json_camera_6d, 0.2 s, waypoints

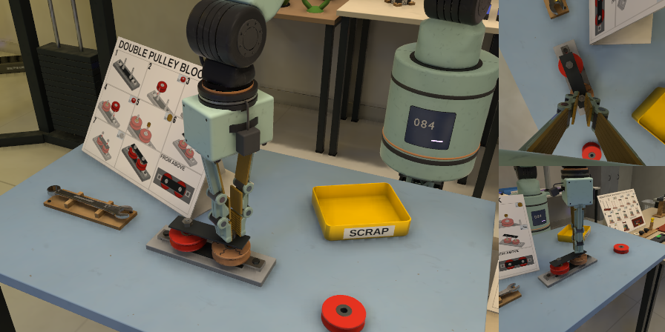R -32 102 888, 0 86 52, 80 -31 51, 16. Camera 635, 0 -86 -52
{"arm": {"position": [-0.032, 0.102, 0.888], "rotation": [-0.600, -0.414, 0.685, 0.800, -0.309, 0.514], "gripper": 0.016}}

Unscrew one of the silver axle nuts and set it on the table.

{"arm": {"position": [-0.032, 0.102, 0.888], "rotation": [-0.842, -0.280, 0.462, 0.540, -0.433, 0.722], "gripper": 0.010}}
